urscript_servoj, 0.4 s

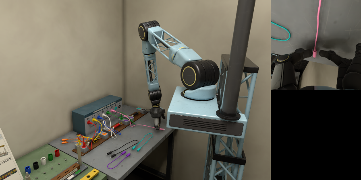R joints 45 65 -11 116 15 2 23, 314 -446 25, -15 -9 -99, 5 -100 8, 19, tips 0 -22 158, 30 124 157, 0 20 160, -30 124 158. Torso joints 737. Base. Camera 78 1042 832, 26 -91 -32, -96 -28 1
servoj([0.7823, 1.1280, -0.1936, 2.0213, 0.2632, 0.0287, 0.3960])
rq_move(223)
set_thumb([0.000, -0.022, 0.158])
set_index([0.030, 0.124, 0.157])
set_middle([0.000, 0.020, 0.160])
set_ring([-0.030, 0.124, 0.158])
set_torso([0.737])
set_base([0.000, 0.000, 0.0000])

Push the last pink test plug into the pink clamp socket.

servoj([0.8029, 1.1654, -0.1766, 1.9901, 0.2465, 0.0280, 0.3787])
rq_move(224)
set_thumb([0.000, -0.022, 0.157])
set_index([0.030, 0.124, 0.156])
set_middle([0.000, 0.021, 0.160])
set_ring([-0.030, 0.125, 0.157])
set_base([0.000, 0.000, 0.0006])
